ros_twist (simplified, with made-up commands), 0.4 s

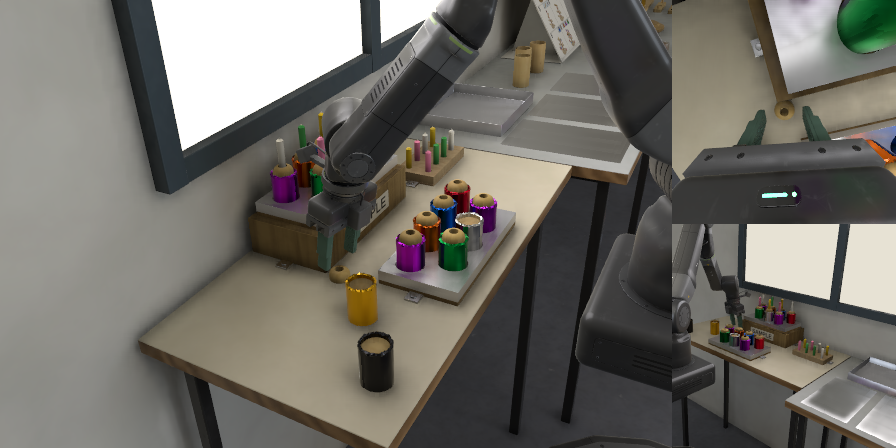R 544 145 49, 18 -3 -98, -17 -98 0, 52. Base. Camera 60 863 607, 48 -72 -50, -85 -52 -7

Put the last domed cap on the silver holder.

twist: {linear: {x: 0.001, y: -0.001, z: -0.013}, angular: {x: 0.00, y: -0.01, z: 0.00}}
gripper: {position: 0.052}
cmd_vel: {linear: {x: 0.000, y: 0.000}, angular: {z: 0.000}}
